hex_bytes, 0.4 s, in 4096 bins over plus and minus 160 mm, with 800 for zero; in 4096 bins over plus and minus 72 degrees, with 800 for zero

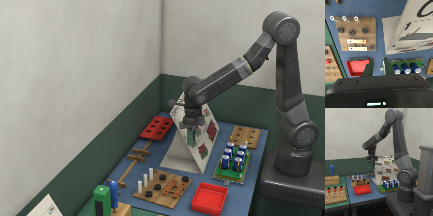R 127 806 1391, 0 100 0, 33 0 94, 30. Base. Camera 1766, 1 43 90, 100 -2 0

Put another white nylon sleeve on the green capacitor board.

B9853291B800800800BAA800800800
